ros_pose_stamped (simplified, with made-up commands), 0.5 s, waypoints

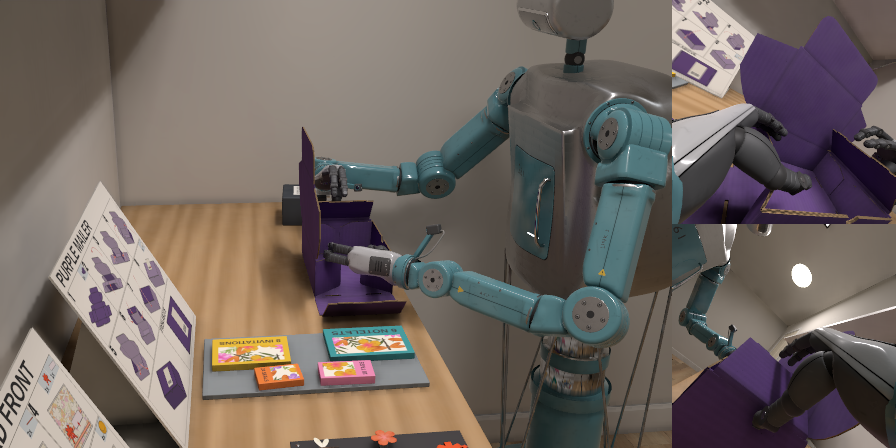R 502 -181 121, 4 85 -53, 2 53 85, 86, tips 16 -9 123, 24 93 128, 3 92 127. L 499 -13 78, 17 -97 -17, -98 -15 -13, 70, tips 19 -5 125, 21 -89 126, 6 -90 125. Base. Camera 763 1418 627, -15 -93 -32, -99 15 2
right_pose: {position: {x: 0.5021, y: -0.1814, z: 0.1207}, orientation: {x: 0.019, y: 0.875, z: 0.484, w: 0.013}}
right_gripper: {position: 0.0861}
right_thumb: {thumb_x: 0.0159, thumb_y: -0.0086, thumb_z: 0.1225}
right_index: {index_x: 0.0243, index_y: 0.0929, index_z: 0.1275}
right_middle: {middle_x: 0.0026, middle_y: 0.0921, middle_z: 0.1274}
left_pose: {position: {x: 0.4993, y: -0.0129, z: 0.0781}, orientation: {x: 0.552, y: -0.530, z: 0.517, w: 0.382}}
left_gripper: {position: 0.0697}
left_thumb: {thumb_x: 0.0188, thumb_y: -0.0051, thumb_z: 0.1246}
left_index: {index_x: 0.0213, index_y: -0.0890, index_z: 0.1256}
left_middle: {middle_x: 0.0065, middle_y: -0.0905, middle_z: 0.1253}
base: {forward: 0.0000, left: 0.0000, turn_left: 0.000}

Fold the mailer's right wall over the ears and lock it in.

right_pose: {position: {x: 0.5028, y: -0.1810, z: 0.1203}, orientation: {x: 0.019, y: 0.874, z: 0.485, w: 0.012}}
right_gripper: {position: 0.0669}
right_thumb: {thumb_x: 0.0164, thumb_y: -0.0073, thumb_z: 0.1235}
right_index: {index_x: 0.0224, index_y: 0.0708, index_z: 0.1286}
right_middle: {middle_x: 0.0035, middle_y: 0.0751, middle_z: 0.1283}
left_pose: {position: {x: 0.5001, y: -0.0125, z: 0.0697}, orientation: {x: 0.555, y: -0.526, z: 0.516, w: 0.385}}
left_gripper: {position: 0.0694}
left_thumb: {thumb_x: 0.0155, thumb_y: -0.0053, thumb_z: 0.1242}
left_index: {index_x: 0.0212, index_y: -0.0886, index_z: 0.1256}
left_middle: {middle_x: 0.0045, middle_y: -0.0897, middle_z: 0.1254}
base: {forward: 0.0001, left: -0.0002, turn_left: 0.000}
